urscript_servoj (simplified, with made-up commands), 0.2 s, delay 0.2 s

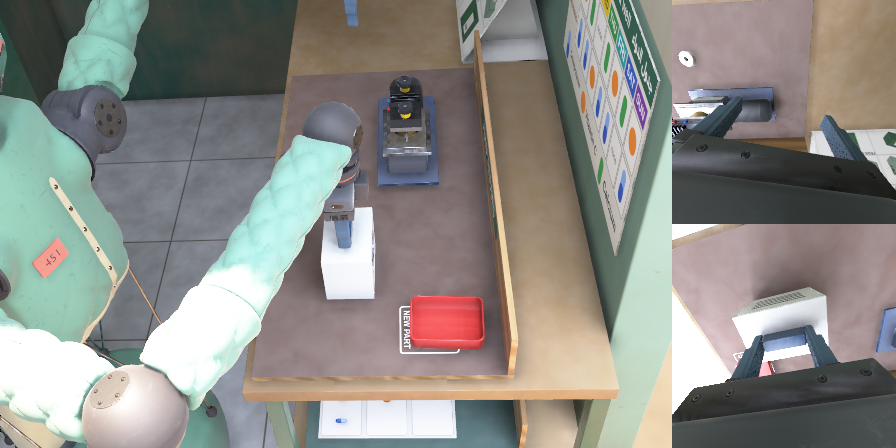R joints 109 19 -90 104 -72 91 -110, 651 115 140, 0 0 -100, -26 96 0, 55. L joints 17 113 -1 111 117 -96 19, 534 619 237, 0 0 -100, 0 100 0, 110. Torso joints 474. Camera 1005 -724 1125, -27 62 -73, 95 31 -9
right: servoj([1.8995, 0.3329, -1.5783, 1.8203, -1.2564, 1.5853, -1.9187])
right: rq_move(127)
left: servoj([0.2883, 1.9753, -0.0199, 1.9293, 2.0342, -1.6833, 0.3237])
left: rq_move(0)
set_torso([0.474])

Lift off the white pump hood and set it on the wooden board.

right: servoj([1.8865, 0.3352, -1.5824, 1.8273, -1.2694, 1.5795, -1.9152])
right: rq_move(150)
left: servoj([0.2873, 1.9756, -0.0196, 1.9305, 2.0337, -1.6824, 0.3247])
